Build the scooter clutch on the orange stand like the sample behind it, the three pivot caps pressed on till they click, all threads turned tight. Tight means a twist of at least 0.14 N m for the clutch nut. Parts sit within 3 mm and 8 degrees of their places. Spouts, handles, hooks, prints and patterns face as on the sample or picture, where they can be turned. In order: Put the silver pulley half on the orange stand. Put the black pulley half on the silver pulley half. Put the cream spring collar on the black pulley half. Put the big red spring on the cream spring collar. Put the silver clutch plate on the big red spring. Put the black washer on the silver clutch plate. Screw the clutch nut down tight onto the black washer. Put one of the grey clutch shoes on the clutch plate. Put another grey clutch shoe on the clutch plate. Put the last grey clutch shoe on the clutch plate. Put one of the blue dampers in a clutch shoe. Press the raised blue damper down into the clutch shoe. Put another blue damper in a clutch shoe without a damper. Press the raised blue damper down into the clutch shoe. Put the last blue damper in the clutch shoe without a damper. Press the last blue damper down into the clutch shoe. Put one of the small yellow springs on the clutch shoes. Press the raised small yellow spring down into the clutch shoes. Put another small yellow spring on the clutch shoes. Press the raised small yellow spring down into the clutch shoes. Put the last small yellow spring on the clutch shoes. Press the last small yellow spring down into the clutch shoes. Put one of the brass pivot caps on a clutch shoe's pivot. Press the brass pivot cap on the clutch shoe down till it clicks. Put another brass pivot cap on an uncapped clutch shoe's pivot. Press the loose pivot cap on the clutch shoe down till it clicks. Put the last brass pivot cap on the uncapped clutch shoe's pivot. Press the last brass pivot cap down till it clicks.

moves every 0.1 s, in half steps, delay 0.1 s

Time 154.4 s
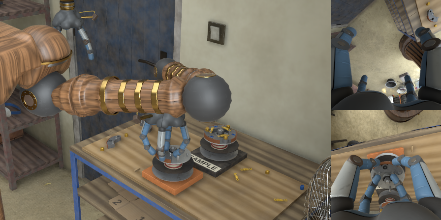C525 R505688571499600496519504598050t500464678i538499679m500534677r462502678e525595474 L406644699500600500586500449195t500610679i610500679m500390679r390500679e303590688

R496468511500496500500t500498500i502500500m500503500r496498501
R491458530500488500500t500497500m500504501r498499501
R486456549500478500500i502501500m500505501r500500501e518478558
R484466570501470502500r501500500e525484579
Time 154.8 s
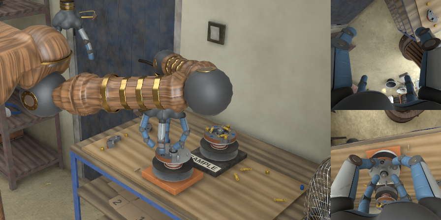C525 R504680578500600496509504600056t500462678i540499679m500537678r459500679e527591481 L406644699500600500586500449195t500610679i610500679m500390679r390500679e303590688

R483480581503466501500t500499501
R481492587503464501500
R480500585503464501500
R482504584502464499500e518514599
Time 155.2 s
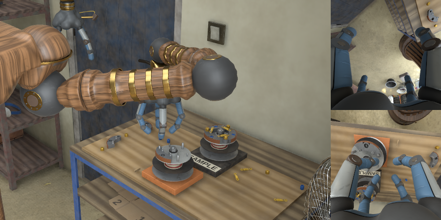C525 R500678597499600496482503598059t500461679i540500679m500539678r460500679e532593501 L406644699500600500586500449195t500610679i610500679m500390679r390500679e303590688

R482508584502464499500e513510597
R480510585503464501500
R480514585503464501500
R482516584503464501500
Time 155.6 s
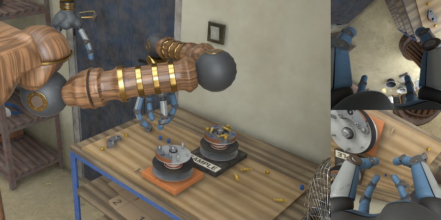C525 R497680613499600497458503591059t500461679i540500679m500539678r460500679e534595516 L405644699500600500586500449195t500610679i610500679m500390679r390500679e303590688

R482518584503466501500e497524590
R482522584504466498500e493524590
R483522583504464498500e489522585
R481524582504464500500
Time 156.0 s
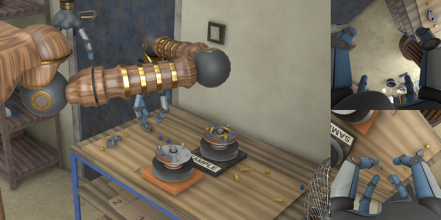C525 R493685635499600497432501574059t500461679i540500679m500539678r460500679e533601541 L405644699500600500586500449195t500610679i610500679m500390679r390500679e303590688

R482526584504464500500
R483530583504464498500
R483534583502464499500e473530585
R482536584502466499500e468528583
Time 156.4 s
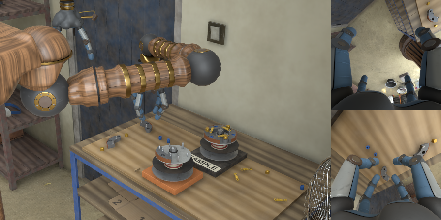C525 R489692654499600498414500552059t500461679i540500679m500539678r460500679e528608559 L405644699500600500586500449195t500610679i610500679m500390679r390500679e303590688

R483538583504466498500e467530580
R485542572504468498500e468538568
R487540560504474498500e470530556
R491540539504484498500e479528537
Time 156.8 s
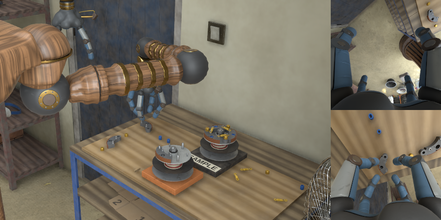C525 R486702671500600498405500530059t500461679i540500679m500539678r460500679e521614575 L405644699500600500586500449195t500610679i610500679m500390679r390500679e303590688

R498526520504492498500
R500512504502496499500
R500500500
hold
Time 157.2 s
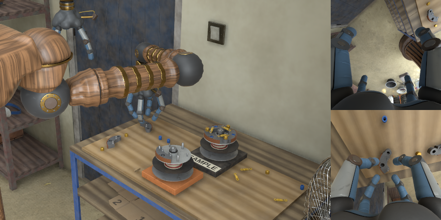C525 R485706674500600499403500525059t500461679i540500679m500539678r460500679e520616577 L405644699500600500586500449195t500610679i610500679m500390679r390500679e303591688

hold
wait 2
R500498496
hold
R501498497
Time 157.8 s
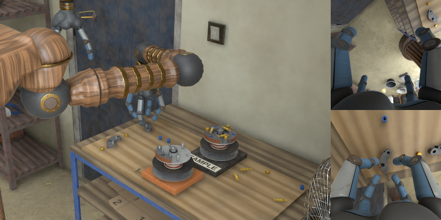C525 R485706674500600500403500526059t500461679i540500679m500539678r460500679e520616577 L405644699500600500586500449195t500610679i610500679m500390679r390500679e303591688

hold
R499500498
hold
R499504498
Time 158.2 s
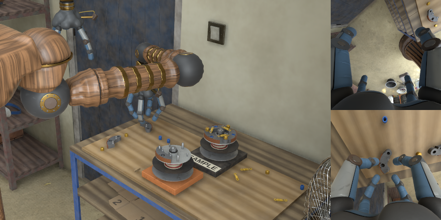C525 R486706674500600500403500526059t500461679i540500679m500539678r460500679e520616577 L405644699500600500586500449195t500610679i610500679m500390679r390500679e303591688

R501510497501502502500e495506509
R502522499503504501500
R502532499502504499500
R501536497
